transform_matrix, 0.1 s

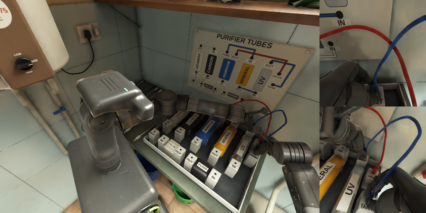R 583 -206 1005, 0 25 -97, 99 11 3, 5, tips 15 36 124, 26 55 125, 6 57 125, -10 43 56, -22 41 51. L 709 -115 1001, 32 -47 -82, -86 -50 -5, 1, tips 18 -35 124, 16 -58 126, 7 -45 63, -10 -43 56, -22 -42 51. Base. Camera 28 -249 1569, 43 63 -65, 82 -57 0
right matrix: -0.111 0.994 0.003 0.583 0.962 0.107 0.250 -0.206 0.248 0.031 -0.968 1.005; gripper: 0.005; thumb: 0.015 0.036 0.124; index: 0.026 0.055 0.125; middle: 0.006 0.057 0.125; ring: -0.010 0.043 0.056; little: -0.022 0.041 0.051
left matrix: 0.387 -0.863 0.324 0.709 -0.726 -0.502 -0.471 -0.115 0.569 -0.053 -0.821 1.001; gripper: 0.001; thumb: 0.018 -0.035 0.124; index: 0.016 -0.058 0.126; middle: 0.007 -0.045 0.063; ring: -0.010 -0.043 0.056; little: -0.022 -0.042 0.051
base: 0.000 0.000 0.000

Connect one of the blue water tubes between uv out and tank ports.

right matrix: -0.112 0.994 0.002 0.584 0.962 0.108 0.250 -0.205 0.249 0.030 -0.968 1.006; gripper: 0.000; thumb: 0.016 0.036 0.124; index: 0.025 0.055 0.125; middle: 0.006 0.058 0.125; ring: -0.010 0.042 0.056; little: -0.021 0.041 0.051
left matrix: 0.391 -0.863 0.319 0.710 -0.726 -0.502 -0.470 -0.115 0.565 -0.048 -0.823 1.001; gripper: 0.000; thumb: 0.019 -0.035 0.124; index: 0.016 -0.059 0.126; ring: -0.010 -0.043 0.055
